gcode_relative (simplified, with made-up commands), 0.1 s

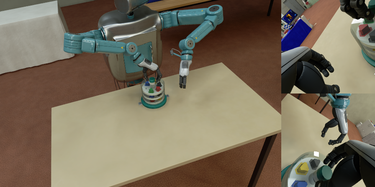R 411 -23 159, 0 -1 -100, 59 81 -1, 41, tips 15 19 124, 23 75 125, 6 75 125. L 484 135 111, 0 0 -100, -85 53 0, 29, tips 15 -24 124, 24 -69 125, 7 -69 125. Base. Camera 1399 -414 941, -74 23 -64, 38 92 -10

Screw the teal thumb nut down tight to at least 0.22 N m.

T1 G91 G1 X0.5 Y0.5 Z0.5 A0.1 B-0.2 C7.3 S41.3
T2 G91 G1 X0.0 Y0.0 Z0.0 A0.0 B0.0 C0.0 S29.7
